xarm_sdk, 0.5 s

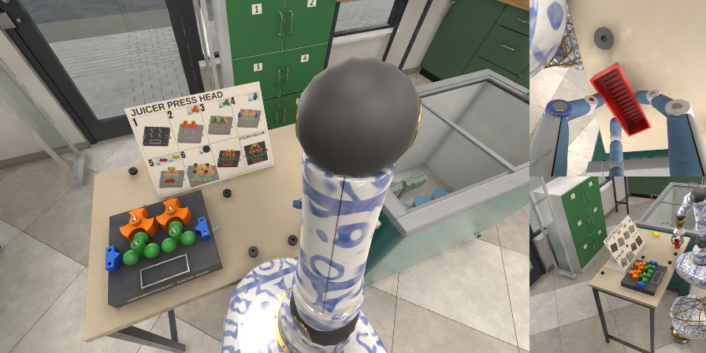R 281 -157 61, 0 0 -100, 81 -58 0, 45, tips 0 -29 145, 31 18 147, -24 10 144. Base. Head -21 51. Camera 11 124 693, 59 -22 -78, -35 -94 0
arm.set_servo_cartesian([280.8, -157.0, 60.6, -179.9, -0.2, 54.4])
arm.set_gripper_position(268)
arm.move_thumb(0.0, -28.8, 145.2)
arm.move_index(31.3, 18.5, 146.6)
arm.move_middle(-24.1, 10.2, 144.5)
base.move(0.0, 0.0, 0.0)
head.move(-20.6, 51.0)

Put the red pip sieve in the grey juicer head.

arm.set_servo_cartesian([281.0, -46.8, 124.9, -179.6, -0.1, 49.0])
arm.set_gripper_position(180)
arm.move_thumb(0.0, -26.8, 144.3)
arm.move_index(19.3, 10.5, 143.6)
arm.move_middle(-19.2, 12.1, 143.6)
base.move(0.0, 0.2, 0.0)
